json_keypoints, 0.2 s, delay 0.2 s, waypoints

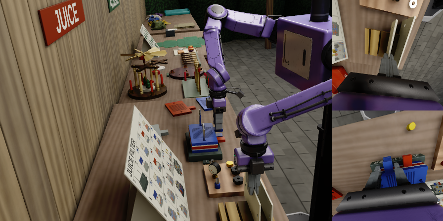R 419 -55 941, 3 0 -100, 14 99 0, 38. L 460 413 967, 0 0 -100, -99 14 0, 3. Base. Camera 761 1123 1548, -10 -91 -40, -99 15 -8
{"right": {"points": [416.3, -55.4, 1061.4, 415.4, -84.3, 941.3, 423.4, -26.5, 941.5]}, "left": {"points": [460.5, 412.6, 1087.0, 448.9, 414.5, 967.0, 471.5, 411.4, 966.9]}, "base": [0.0, 0.0, 0.000]}

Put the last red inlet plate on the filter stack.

{"right": {"points": [428.2, -188.2, 1071.4, 427.9, -220.0, 951.5, 431.3, -156.8, 951.4]}, "left": {"points": [457.8, 321.5, 1140.6, 486.8, 317.8, 1023.7, 505.5, 315.2, 1030.2]}, "base": [0.3, 0.0, 0.000]}
